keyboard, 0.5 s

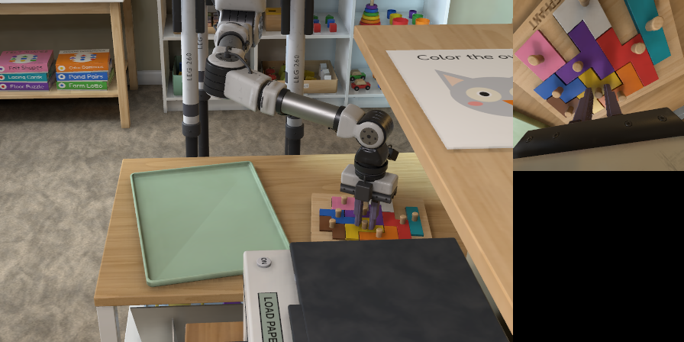R 245 865 1286, 1 100 0, 90 -1 -44, 21. Base. Camera 903, 0 50 87, 100 -1 0

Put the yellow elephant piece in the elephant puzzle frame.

> a3 r63 w6 z40
